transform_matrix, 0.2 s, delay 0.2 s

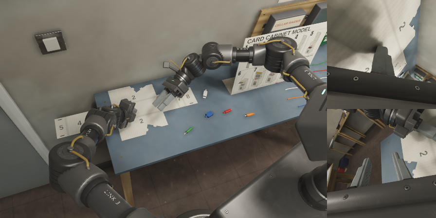R 561 -21 147, -16 90 -40, 80 -12 -59, 44. L 665 30 17, 30 -64 -70, 31 -63 71, 0. Camera 111 332 979, 42 -36 -83, -58 -82 6
right matrix: 0.578 0.800 -0.160 0.561 0.417 -0.121 0.901 -0.021 0.702 -0.588 -0.403 0.147; gripper: 0.044
left matrix: 0.902 0.306 0.304 0.665 0.431 -0.634 -0.642 0.030 -0.004 0.710 -0.704 0.017; gripper: 0.000

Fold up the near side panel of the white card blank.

right matrix: 0.579 0.800 -0.160 0.562 0.417 -0.121 0.901 -0.021 0.701 -0.588 -0.403 0.146
left matrix: 0.902 0.308 0.302 0.653 0.432 -0.636 -0.639 0.069 -0.005 0.707 -0.707 0.016
